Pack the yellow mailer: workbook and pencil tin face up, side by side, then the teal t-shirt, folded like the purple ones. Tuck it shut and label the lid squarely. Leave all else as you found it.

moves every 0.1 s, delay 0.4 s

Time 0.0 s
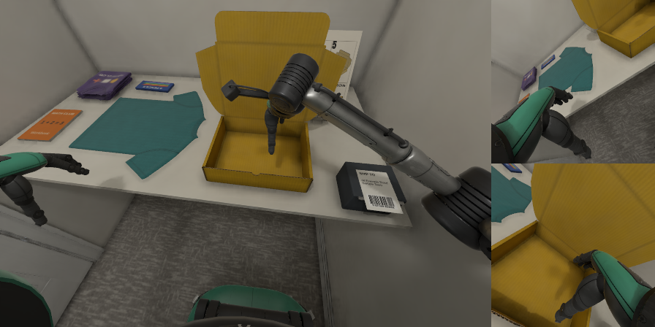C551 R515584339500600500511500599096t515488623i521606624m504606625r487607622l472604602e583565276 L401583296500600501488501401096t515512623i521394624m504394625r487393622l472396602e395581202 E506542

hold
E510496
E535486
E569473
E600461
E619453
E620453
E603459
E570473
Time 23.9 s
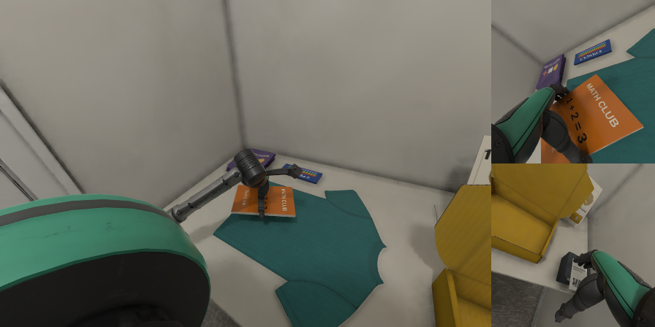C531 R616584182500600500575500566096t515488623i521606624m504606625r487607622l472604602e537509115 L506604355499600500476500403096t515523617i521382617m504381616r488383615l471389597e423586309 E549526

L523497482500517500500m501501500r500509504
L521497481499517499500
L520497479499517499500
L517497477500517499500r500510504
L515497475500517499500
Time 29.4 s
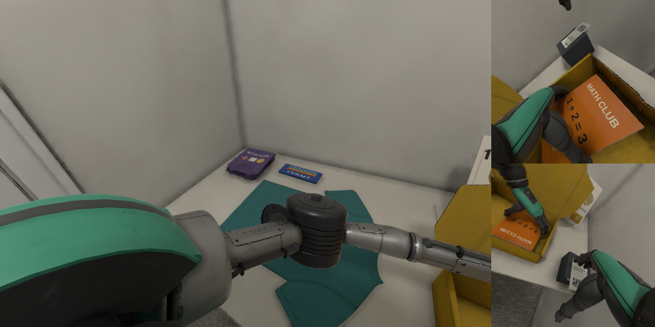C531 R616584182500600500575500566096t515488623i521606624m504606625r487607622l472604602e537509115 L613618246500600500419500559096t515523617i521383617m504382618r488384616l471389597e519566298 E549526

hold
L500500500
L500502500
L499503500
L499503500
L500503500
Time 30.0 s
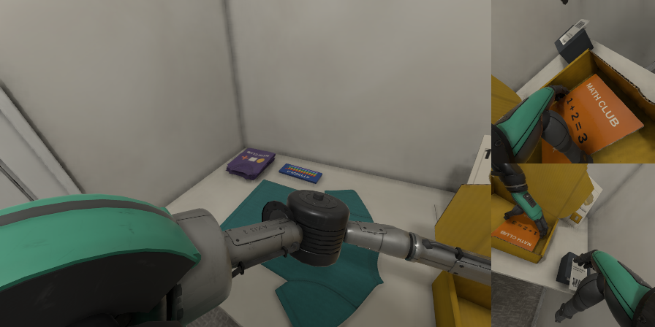C531 R616584182500600500575500566096t515488623i521606624m504606625r487607622l472604602e537509115 L613619246500600500419500558096t515523617i521383617m504382618r488383616l471389597e519565298 E549526

L500504500
L499504500
L499503500
L500503500
L500503500
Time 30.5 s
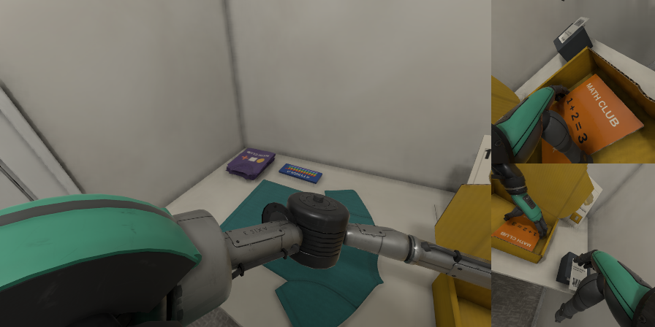C531 R616584182500600500575500566096t515488623i521606624m504606625r487607622l472604602e537509115 L613621246500600500419500559096t515523617i521383617m504382618r488383616l471389597e519566297 E549526

L500499500
hold
Lt495488504i501509504m500505501
hold
hold
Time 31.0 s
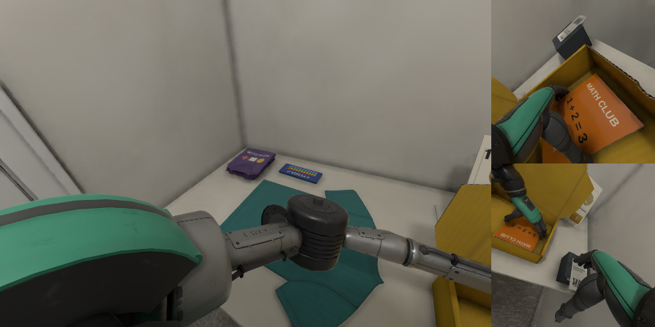C531 R616584182500600500575500566096t515488623i521606624m504606625r487607622l472604602e537509115 L612622246500600500419500558096t515523617i521383617m504382618r488383616l471389597e519567297 E549526

hold
Lt501490504i500508503m500504501r500508503
Lt499496502i500503502m500501501r500503501
Lt499500500i500499500m500499500r500499500
Lt498501499i500499499m500499499r500498499l500499499
Lt501502498i500499498m500498498r500498498l500498498
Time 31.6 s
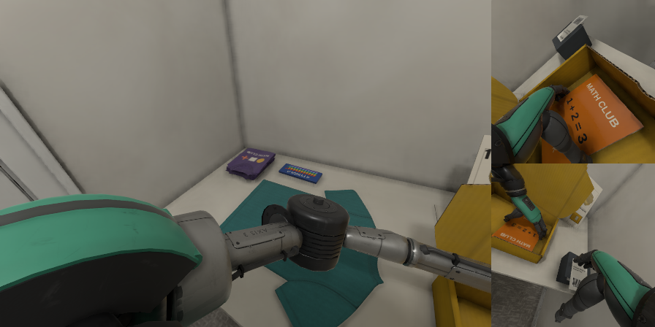C531 R616584182500600500575500566096t515488623i521606624m504606625r487607622l472604602e537509115 L612622246500600500419500559096t515523617i521383617m504382618r488383616l471389597e518567297 E549526

Lt502503498i500498498m500498498r500498498l500497497
Lt499503497i500496497m500496497r500497497
Lt499503498i500497498m500498499r500495496l500494495
Ll500494495
Lr500498498l499492493
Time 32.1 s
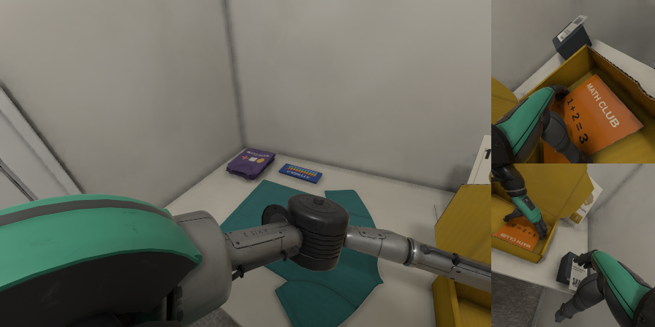C531 R616584182500600500575500566096t515488623i521606624m504606625r487607622l472604602e537509115 L613622246500600500419500559096t516527615i521380615m504379616r488380614l472389597e519567297 E549526

hold
Lm500499500
Ll500499499
hold
hold
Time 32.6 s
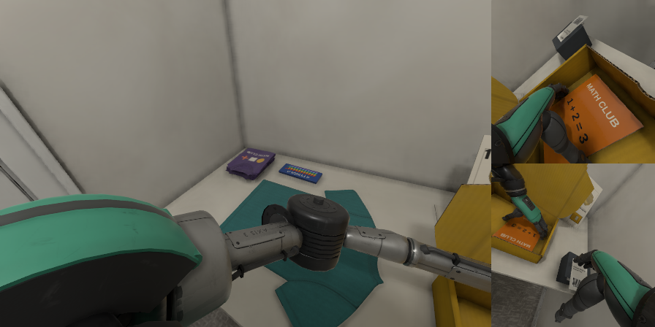C531 R616584182500600500575500566096t515488623i521606624m504606625r487607622l472604602e537509115 L612622246500600500419500559096t515529613i521377613m504378615r488376610l471381590e519567297 E549526

L500492500e501492503
L500483500e503484506
L499472500e503481508
L499467500e502483507
L500466501e502483506
L500470501e502481505
L499477500500501500500e502482504
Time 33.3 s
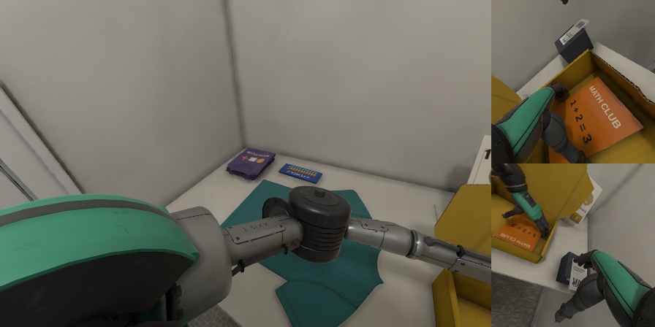C531 R616584182500600500575500566096t515488623i521606624m504606625r487607622l472604602e537509115 L612616246500600500419500559096t515529613i521377613m504377615r488376610l471381590e519562299 E549526

L500484500e501486502
L500492500
hold
hold
hold
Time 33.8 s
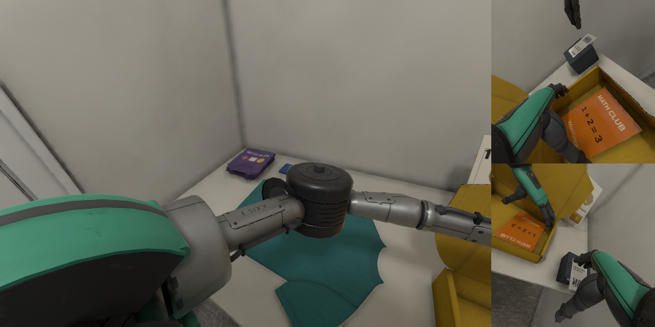C531 R616584182500600500575500566096t515488623i521606624m504606625r487607622l472604602e537509115 L612602246500600500419500559096t515529613i521377613m504377615r488376610l471381590e520553302 E549526

L491497505500499500500t500499500i500501501m500501500r500501501l500501501
L481493512500498500500t500497501i500503502m500502501r500502502l500502502
L470490521500496500500t500496502i500502501
L462488526500496500500t500500501i500502502m500502502l500502502
L458488528500496501500t500499501i500502502m500503502r500503502e464492537
L458489528500495501500t500499501i500504503m500504503r500504503l501503503e462491534
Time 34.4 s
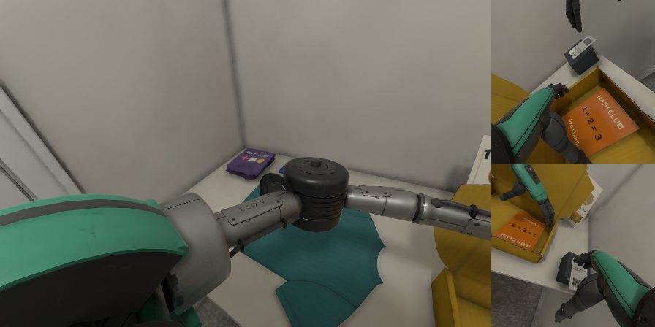C531 R616584182500600500575500566096t515488623i521606624m504606625r487607622l472604602e537509115 L607599249500600500418500558096t515528613i521379615m504378615r488378612l471382591e517552306 E549526

L458492528500495501500t500497502e460494530
L458495528500495501500t500499500i500503501m500501500r500503502l500503503e458496527
L458497529499492501500t500493503i500505503m500502501
L459499531499489501500t500498501i500503502m500503502r500503502l500503502
L460499534500487501500t500497502
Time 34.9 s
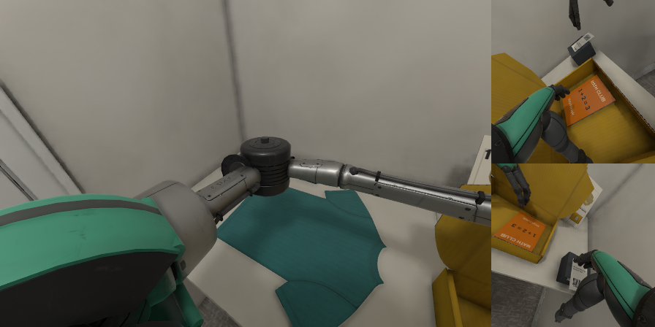C531 R616584182500600500575500566096t515488623i521606624m504606625r487607622l472604602e537509115 L587594263501600500414501551096t515525616i521383617m504382619r488382615l472385594e498549325 E549526

L462500536500486502500t500498501i500501500m500501500r500503502l500502502
L465500538500486502500t500492503i500504501m500502500e451494509
L467500539500486501500t500498502i500503502m500503503r500503502l500502502
L468500541500486501500t500501500i500498499m500499500
L469500542500485501500t500498501i500500501m500501501r500503502l500503502
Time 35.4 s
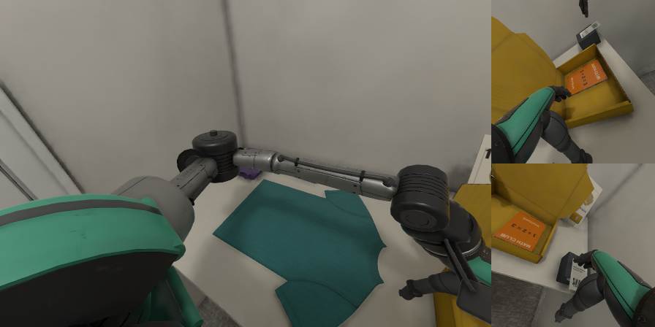C531 R616584182500600500575500566096t515488623i521606624m504606625r487607622l472604602e537509115 L566593280501600500405501532096t515520618i521387620m504385620r488385617l472389597e473548335 E549526

L472500543501485501500t500498501m500503502
L475500543501485501500t500498501i499500500m500501501r500503501l500502502
L477500542500486501500t500492502i500504501m500503501
L480501543500486500500t500497502i500504503m500504502r500502501l500502501
L483502546500486500500t500498501i500502501m500502501
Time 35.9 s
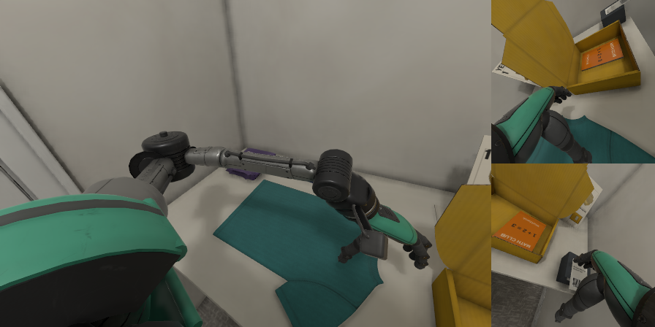C531 R616584182500600500575500566096t515488623i521606624m504606625r487607622l472604602e537509115 L550594302501600500400501506096t515516621i521388621m504387622r488389620l472392600e447546336 E549526

L485503548500487501500t500503499i500499500m500501501l499500500
L488503549500487501500t501500500i500501501r500501501l500498499
L491503550501487500500t500496501i500503501m500502500r500502501l500499499
L493504551501487500500t500500501i500502501m500502501
L495505551501487500500t500499500i500502501m500501500r500502500e502497501
